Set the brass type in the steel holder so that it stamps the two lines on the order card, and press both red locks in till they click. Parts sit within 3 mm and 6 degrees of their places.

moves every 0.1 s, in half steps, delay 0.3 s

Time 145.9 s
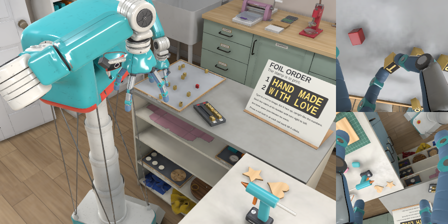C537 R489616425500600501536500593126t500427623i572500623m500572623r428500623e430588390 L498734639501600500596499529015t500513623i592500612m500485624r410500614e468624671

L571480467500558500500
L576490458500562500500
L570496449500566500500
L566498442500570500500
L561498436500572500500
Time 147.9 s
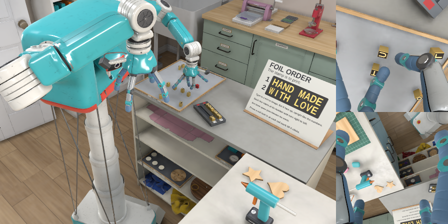C537 R489616425500600501536499593126t500427623i572500623m500572623r428500623e430588390 L536726606500600500537500407019t500517623i597500608m500484623r404500609e495644658

L471524550500458500500
L480530534500466500500
L488526517500478500500
L497518506
L499508501
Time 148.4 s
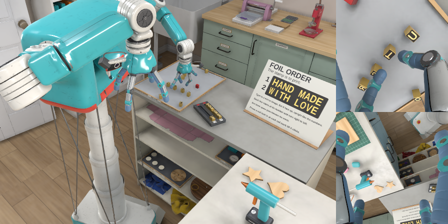C537 R489616425500600501536499593126t500427623i572500623m500572623r428500623e430588390 L528730619500600500570500429026t500520623i597500608m500480623r404500609e487637664

hold
hold
hold
L500502497500504500500
L500506494500506500500
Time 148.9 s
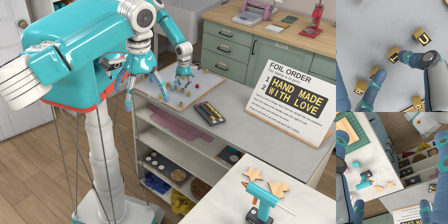C537 R489616425500600501536499593126t500427623i572500623m500572623r428500623e430588390 L527734620500600500575500434026t500520623i597500608m500480623r404500609e485640664

L499508496
L499510499
L500512500
L500514500
L500512500
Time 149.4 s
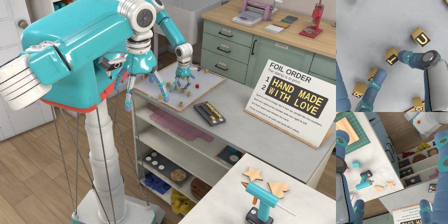C537 R489616425500600501536499593126t500427623i572500623m500572623r428500623e430588390 L527736619500600500573500432026t500520623i597500608m500480623r404500609e485642663

L499508501t500496500m500505500
L499504501t500495500
Lt500495500m500506500
Lt500495500m500506500
Lt500495500m500506500
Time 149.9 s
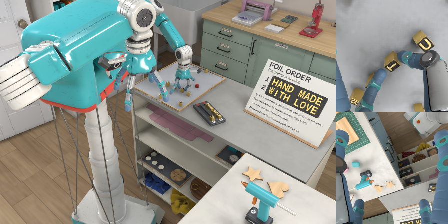C537 R489616425500600501536499593126t500427623i572500623m500572623r428500623e430588390 L527739619500600500573500432023t500518623i597500608m500482623r404500609e485645662

Lt500498499m500503498
Lt500498498i498500502m500505497r502500501
Li497500502r503500502
Li497500503m500504498r503500502
hold
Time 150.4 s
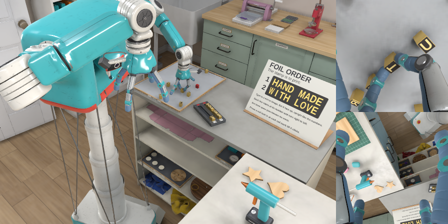C537 R489616425500600501536499593126t500427623i572500623m500572623r428500623e430588390 L527739619500600500573500432015t500514624i596500608m500486624r404500609e485645662

L499486499i496500503r499500499
L499474499500504500500i498500502
L501460499500520500500
L506450492500536500500i499500501
L518450469500550500500i500500499
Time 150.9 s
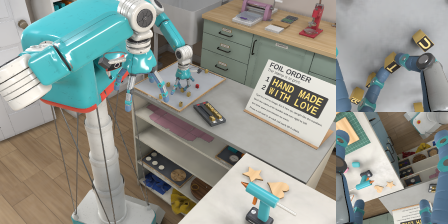C537 R489616425500600501536500593126t500427623i572500623m500572623r428500623e430588390 L527738619500600500573500431015t500515623i592500612m500486623r411500614e485644662

L528458445500558500500
L540474426500564500500
L547486413500570500500
L550494408500574500500
L549496406499576499500
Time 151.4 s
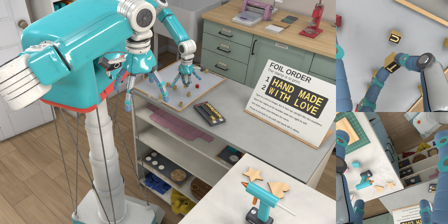C537 R489616425500600501536500593126t500427623i572500623m500572623r428500623e430588390 L532727611500600500539500408015t500515623i589500614m500486623r411500614e491639662

L547498408499576499500
L549498409499576499500
L549496409500574500500
L547496410500572500500
L543500417499568499500
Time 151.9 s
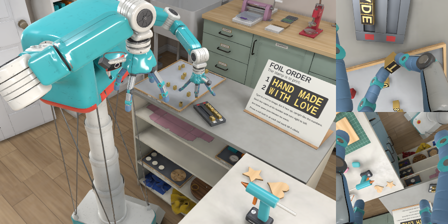C537 R489616425500600501536500593126t500427623i572500623m500572623r428500623e430588390 L546726586500600500469500405015t500515623i588500615m500486623r411500614e507651647

L534506431500562497500
L525512448500554497500
L518516464500544500500
L509514480500526500500
L503510492499510499500
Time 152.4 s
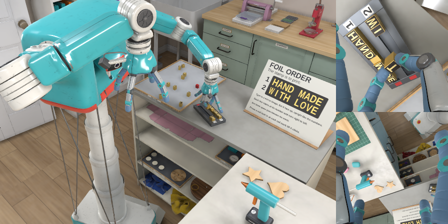C537 R489616425500600501536500593126t500427623i572500623m500572623r428500623e430588390 L558727564500600500419500442015t500515623i588500615m500486623r411500614e521655626

L500504500
hold
hold
hold
L499500499500498500500
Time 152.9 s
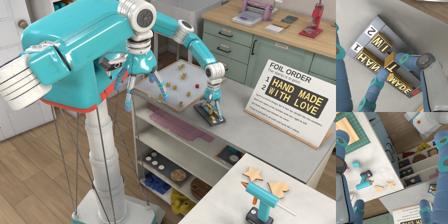C537 R489616425500600501536500593126t500427623i572500623m500572623r428500623e430588390 L560731561500600500410500456015t500515623i588500615m500486623r411500614e523657620

L496504499
L496508499
L497510500
L500512500
L500514500
L499512501
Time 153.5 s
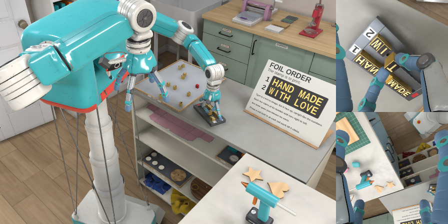C537 R489616425500600501536499593126t500427623i572500623m500572623r428500623e430588390 L559732560500600500411500455015t500515623i588500615m500486623r411500614e523658619

L499510501
L500508500
L499506499
L500502497
L500500497
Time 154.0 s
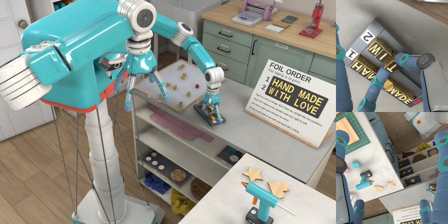C537 R489616425500600501536499593126t500427623i572500623m500572623r428500623e430588390 L560736560500600500411500455015t500515623i588500615m500486623r411500614e522659618

hold
L497500500
hold
L499498501
hold
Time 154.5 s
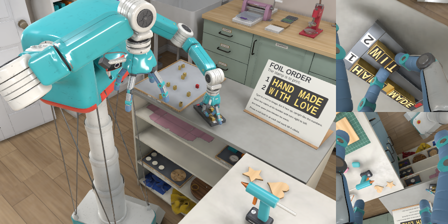C537 R489616425500600501536499593126t500427623i572500623m500572623r428500623e430588390 L560738560500600500411500455015t500515623i588500615m500486623r411500614e522660617

hold
Lt500499499i502500499m500502499r498500499
Lt500499500i501500500m500501500r499500500
Lt500502500m500498500
Lt500503500m500497500
hold
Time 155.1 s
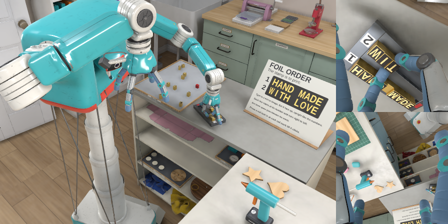C537 R489616425500600501536499593126t500427623i572500623m500572623r428500623e430588390 L560738560500600500411500455015t500515623i588500615m500486623r411500615e522660617

Lm500498500
Li505500496m500498500r496500497
Li507500495
L499492501r493500495
L499480501i506500495r496500497
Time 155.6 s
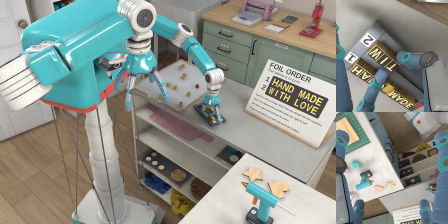C537 R489616425500600501536499593126t500427623i572500623m500572623r428500623e430588390 L560738560500600500411500455021t500518623i587500616m500483624r412500615e522660617

L500470506500490500500r496500497
L501464518500474500500r497500497
L501466541500460500500t500502500i501500499m500498500
L502478565499450501500i501500499r497500498e479492551
L503488584499444504500r498500498e471494559
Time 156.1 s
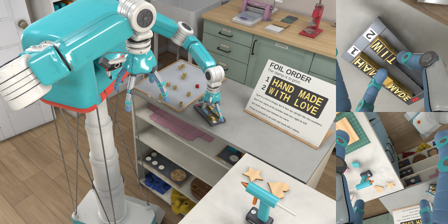C537 R489616425500600501536499593126t500427623i572500623m500572623r428500623e430588390 L560733561500600500413500450022t500518623i595500610m500482623r406500610e523659618

L505494595497442503500r497500497
L506496602497438503500r499500499
L505498603497432503500r499500499
L504498605496430501500
L505498603497428500500
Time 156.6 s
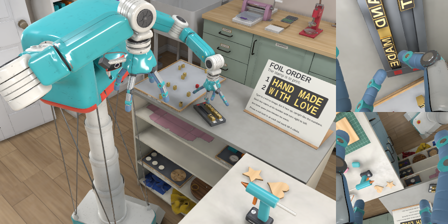C537 R489616425500600501536499593126t500427623i572500623m500572623r428500623e430588390 L561729581499600498448498415026t500520623i595500610m500480624r404500609e517655632

L505498603497426500500
L505498603497424500500
L505498603497424500500
L504498602496424499500
L502498603497424497500
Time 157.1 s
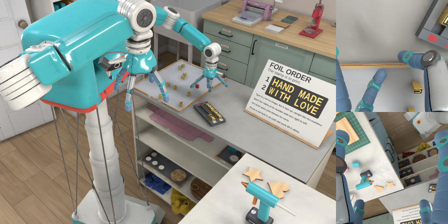C537 R489616425500600501536499593126t500427623i572500623m500572623r428500623e430588390 L563729609501600494514494401026t500520623i595500610m500480624r404500608e506650647

L504498605499424499500
L504498605499426499500
L504498602499430496500
L504498602500432497500
L504498602500436500500
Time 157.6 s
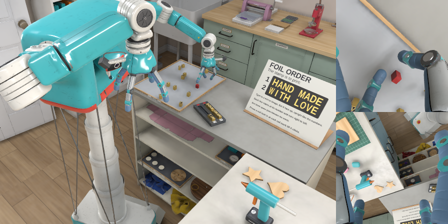C537 R489616425500600501536499593126t500427623i572500623m500572623r428500623e430588390 L564729637507600494576491436026t500520623i595500610m500480624r404500608e498645656

L502500595500440500500
L503504584500444500500
L503508567501450499500
L500512550503454500500
L501514533501468501500
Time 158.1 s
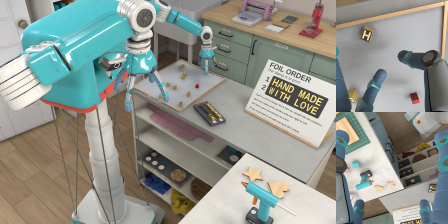C537 R489616425500600501536499593126t500427623i572500623m500572623r428500623e430588390 L565730664510599499599490492026t500520623i595500610m500480624r404500608e495644658

L501512516500486500500
L497508506
hold
hold
L500498500
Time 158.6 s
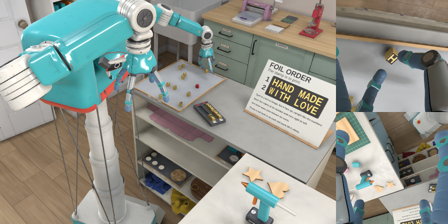C537 R489616425500600501536499593126t500427623i572500623m500572623r428500623e430588390 L566733674510599502597490521026t500520623i595500610m500480624r404500608e498648654

hold
hold
hold
L501504499500498500500
L503510497
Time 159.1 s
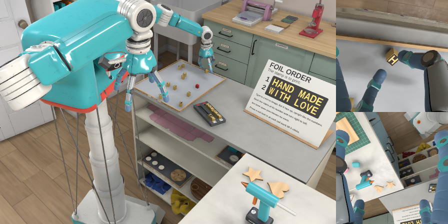C537 R489616425500600501536500593126t500427623i572500623m500572623r428500623e430588390 L566734674510599502597490521026t500520623i595500610m500480624r404500608e498649654

L501516496
L500516500
L499514501
L499510501t500496500m500505500
L499506501t500495500m500506500
hold
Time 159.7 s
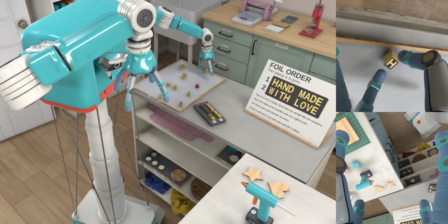C537 R489616425500600501536499593126t500427623i572500623m500572623r428500623e430588390 L567737674510599502597490522026t500520623i595500610m500480624r404500608e500651652

Lt500495500m500506499
Lt500495500m500506499
Lt500499500m500503499
Lt500498498i499500500m500505497r502500502
Li499500501r504500503
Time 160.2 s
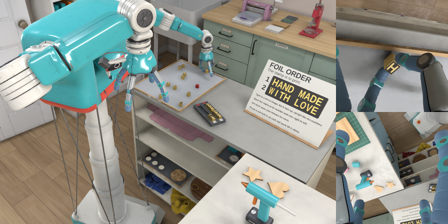C537 R489616425500600501536499593126t500427623i572500623m500572623r428500623e430588390 L567739674510599502597490522016t500514623i595500610m500485624r404500608e500653650

Lt500496498i499500501m500506498r505500504
Lr505500504
L500486500
L500472500i499500500
L499458499500498500500
L497450491500496500500
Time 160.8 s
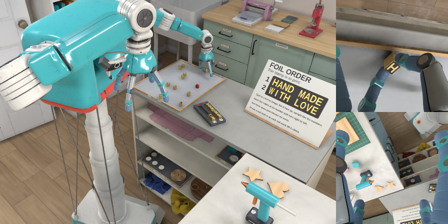C537 R489616425500600501536500593126t500427623i572500623m500572623r428500623e430588390 L567739674510599502597490522014t500514623i593500611m500486624r408500612e500653650

L498450466500496500500i497500502m500506497r501500501
L496460441500496500500e478470524
L493476418499496499500i498500502e486480517
L493488404499494499500e494486508
L491496398499494501500
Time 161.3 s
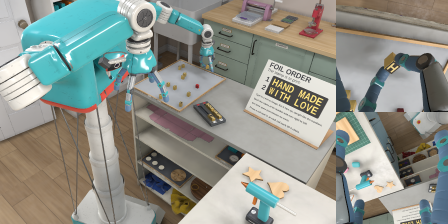C537 R489616425500600501536500593126t500427623i572500623m500572623r428500623e430588390 L567729670510599503597489524014t500514623i591500612m500486624r410500614e497644657

L491496395499494501500
L491496395497494500500
L491498398497494500500
L491498398500494500500
L492498397500494500500
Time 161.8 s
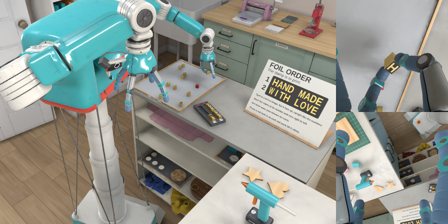C537 R489616425500600501536500593126t500427623i572500623m500572623r428500623e430588390 L564726645510599503595490528014t500514623i590500614m500486624r411500614e496641658

L492496397499494501500
L489496397499494501500
L489496397500494500500
L489498397500494500500
L491498398500494500500
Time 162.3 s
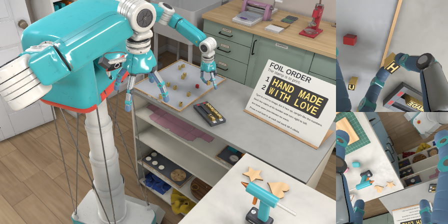C537 R489616425500600501536500593126t500427623i572500623m500572623r428500623e430588390 L562726620510599504594489533014t500514623i589500614m500486624r411500614e501647653

L491498398500494500500
L489496397499494501500
L489498399
L491502409500496500500
L493506423500496500500
